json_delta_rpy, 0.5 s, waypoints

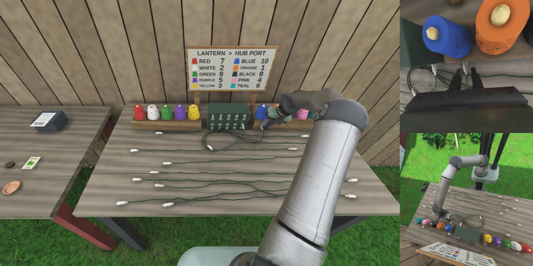R 693 -202 69, 27 29 -92, 0 -95 -31, 22. Base. Head 0 46. Camera 13 150 704, 70 0 -72, 0 -100 0

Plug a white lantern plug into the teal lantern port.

{"arm": {"position": {"x": -37.8, "y": -146.6, "z": 39.2}, "rotation": {"roll": -6.4, "pitch": -4.9, "yaw": -29.9}}, "base": {"forward": 0.0, "left": 0.1, "turn_left": 0.0}}
